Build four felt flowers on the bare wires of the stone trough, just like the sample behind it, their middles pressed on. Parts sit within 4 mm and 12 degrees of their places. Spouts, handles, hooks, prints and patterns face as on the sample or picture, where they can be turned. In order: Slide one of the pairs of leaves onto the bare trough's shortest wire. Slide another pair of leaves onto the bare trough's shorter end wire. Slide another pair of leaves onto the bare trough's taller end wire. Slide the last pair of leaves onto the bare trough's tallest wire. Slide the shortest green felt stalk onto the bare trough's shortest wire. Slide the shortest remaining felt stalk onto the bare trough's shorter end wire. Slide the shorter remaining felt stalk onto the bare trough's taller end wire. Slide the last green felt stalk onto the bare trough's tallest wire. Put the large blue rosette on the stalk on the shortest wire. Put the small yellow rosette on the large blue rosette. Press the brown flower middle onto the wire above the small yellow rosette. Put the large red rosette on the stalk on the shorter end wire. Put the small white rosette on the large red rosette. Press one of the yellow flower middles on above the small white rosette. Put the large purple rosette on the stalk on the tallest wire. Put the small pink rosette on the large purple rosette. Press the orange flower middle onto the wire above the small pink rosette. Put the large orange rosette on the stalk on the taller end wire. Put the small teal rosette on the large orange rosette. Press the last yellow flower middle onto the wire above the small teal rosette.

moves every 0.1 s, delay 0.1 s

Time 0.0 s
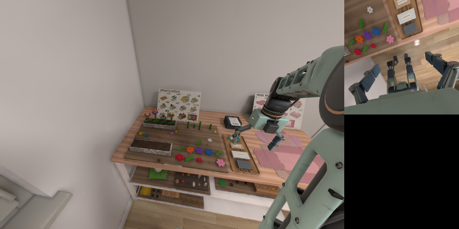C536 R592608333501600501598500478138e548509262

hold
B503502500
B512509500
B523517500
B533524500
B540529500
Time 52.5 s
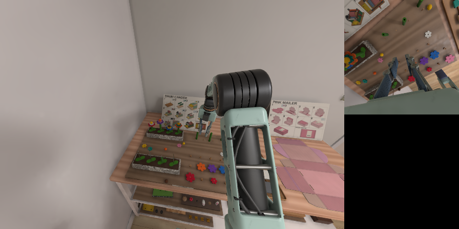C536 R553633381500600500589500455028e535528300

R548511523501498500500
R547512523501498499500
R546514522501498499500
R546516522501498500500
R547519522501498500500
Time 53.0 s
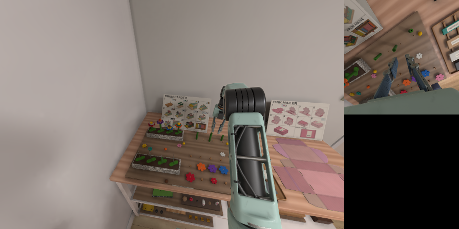C536 R579640394500600500591500458028e549542313

R543522521500498499500
R535524517501498499500
R526524513
R515520508
R506516504
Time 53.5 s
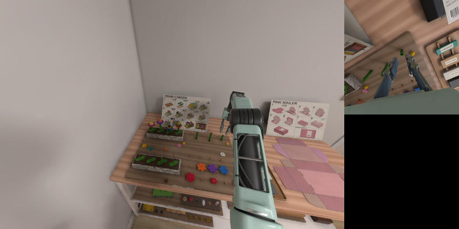C536 R597652403500600501592500461028e563564322

R501509502
R499504500
R499501500500500500500
hold
hold
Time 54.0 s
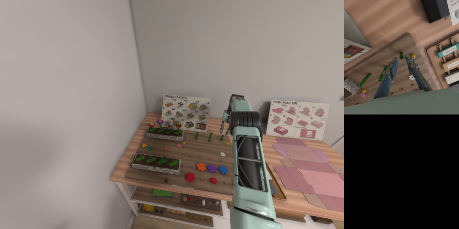C536 R598656403500600501592500461028e565568323

hold
R500504500
R499509501
R499514501
R500515500
R500513500
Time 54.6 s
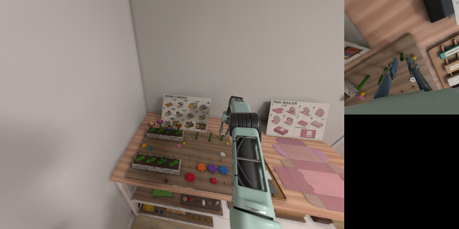C536 R598660404500600501592500461028e565570324

R500509500
hold
hold
R500500500
R500500500500499500482
hold
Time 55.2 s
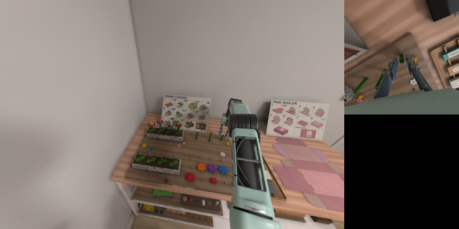C536 R598663403500600501592500461028e565572324

R500500500500500500500
hold
hold
hold
R500500500500500500496
hold
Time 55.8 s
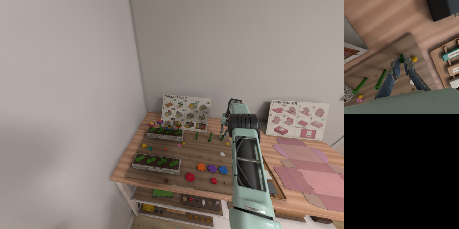C536 R598663403500600501592500462013e565572324

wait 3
R500494500
R499486500
R495473498
R489463496
R477460492e479465492
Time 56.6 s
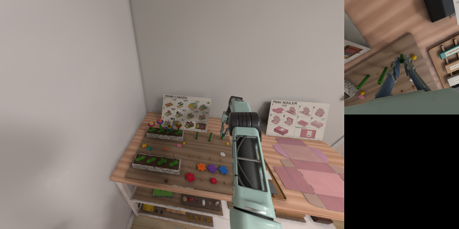C536 R597657403500600501592501462013e564567323

R467462489
R459467487
R456472485
R454477484
R452480484
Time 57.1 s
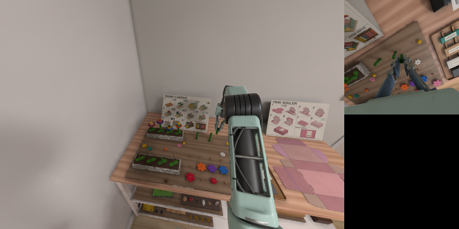C536 R579638397500600502592500462013e550547316

R452482484
R452484484
R451486484
R450488483
R450489483
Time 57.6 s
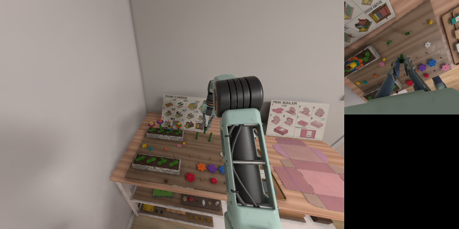C536 R553629388500600502592500462013e537532304

R450490484
R449491484
R449492483
R449493483
R449494483
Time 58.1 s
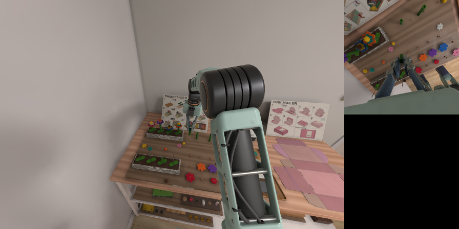C536 R525623378500600502592501461013e526525294

R449495484
R449496483
R449496483
R450497484
R450499484
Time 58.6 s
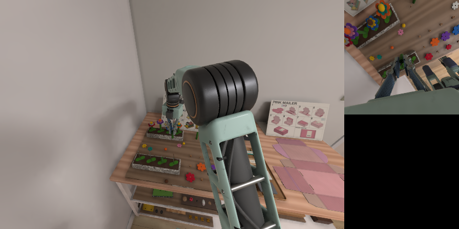C536 R497621369500600501592501461013e517522287

R449500484e479503493
R448501483
R450502483
R450504484
R451507484
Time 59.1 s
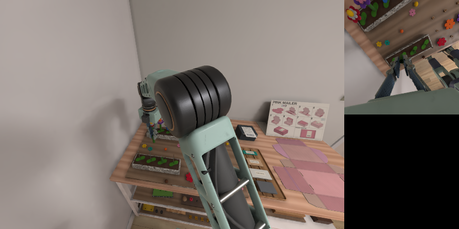C536 R469621359500600501592501461013e507524283

R457510486
R466513489500500501500
R480514494
R492513498
R498509499
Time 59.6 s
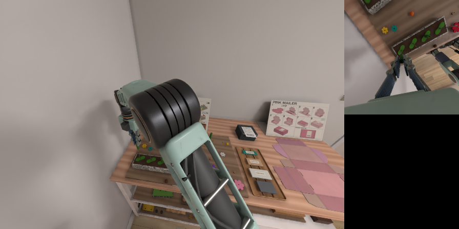C536 R449627352500600501592501461013e498529283

R499505500
hold
hold
hold
R500501500
R500503500
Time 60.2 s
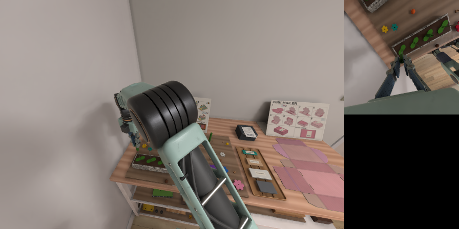C536 R448629352499600501592501461013e497530283

R500505500
R500505500
R500505500
R500505500
R500504500
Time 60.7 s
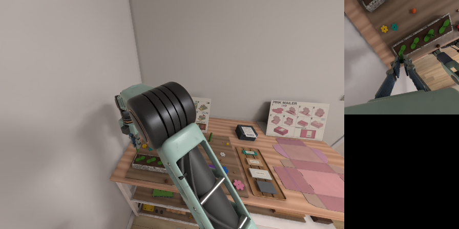C536 R448632352499600501592501461013e496530284

hold
hold
hold
R500506500
R500514500
R500524500
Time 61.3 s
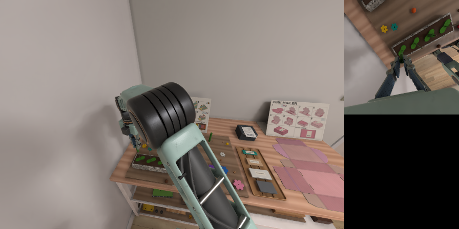C536 R448633352499600501592501461013e496531284

R499530500
R499529500
R500525500
R501517500
R501510500500500500510
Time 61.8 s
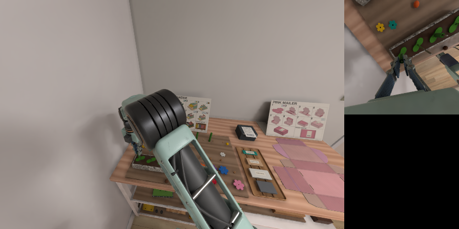C536 R448648352499600501592501461013e493536288

R500504500
hold
hold
hold
hold
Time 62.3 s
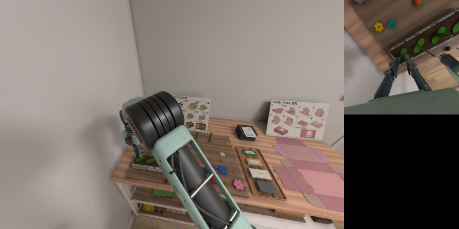C536 R448650352499600501592501461023e492537288

hold
R500494500
R500486500
R500476500
R501470501
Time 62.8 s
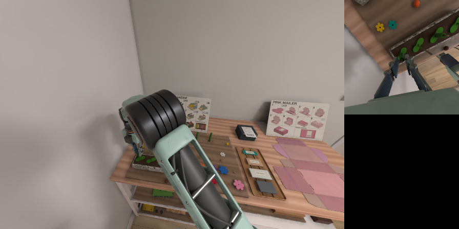C536 R448646352499600501592501461023e493536288

R506472503
R513478506
R525484513
R537489520
R545494524
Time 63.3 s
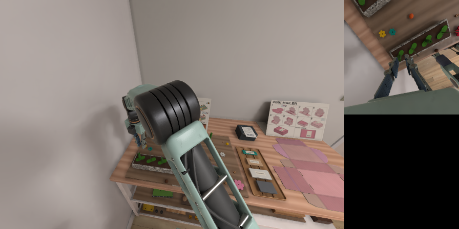C536 R456634356499600501592501461023e499530286

R547497524500500500505
R548500525
R546501525
R546503525
R547504524e513506514
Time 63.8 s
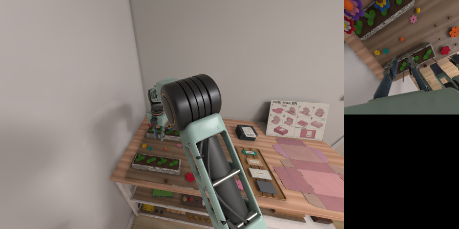C536 R482633370499600501592501461028e509529292

R547505524
R547505525
R547506525
R547508524
R547509525
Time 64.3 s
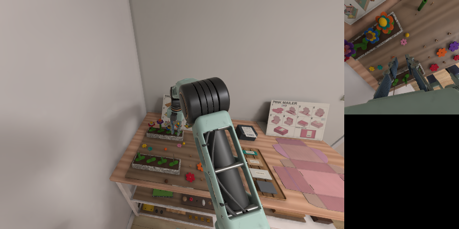C536 R507636384499600501592501461028e518533301

R546509525
R545510524
R546511524
R546513524
R543515523
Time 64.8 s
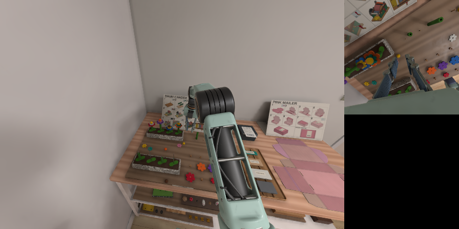C536 R533641398499600500592501461028e529543313

R537516520
R529517516
R517515510
R508513504
R502509501
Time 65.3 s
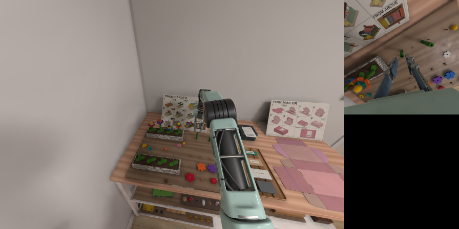C536 R548650406499600500592501461028e539556321

R500505500
hold
R500500500
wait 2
R500504500
R499508500
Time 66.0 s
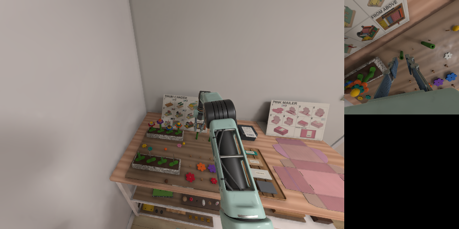C536 R549652406500600501592501461028e539557322

R499513500
R500515500
R500513500
R500509500
R500504500
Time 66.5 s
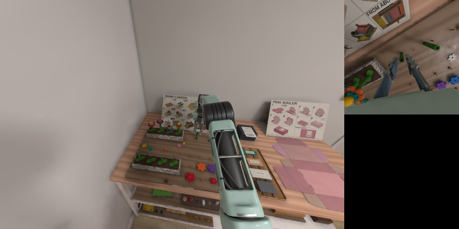C536 R549658406500600501592501461028e539560323

hold
hold
R500500500500500499481
hold
hold
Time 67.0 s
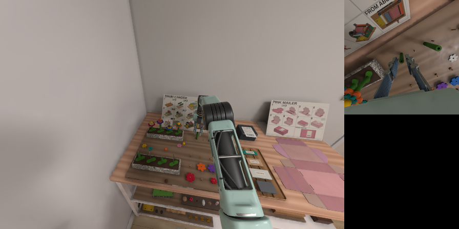C536 R549659406500600501592500461024e538560323

hold
hold
hold
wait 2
R500493500
R499486499
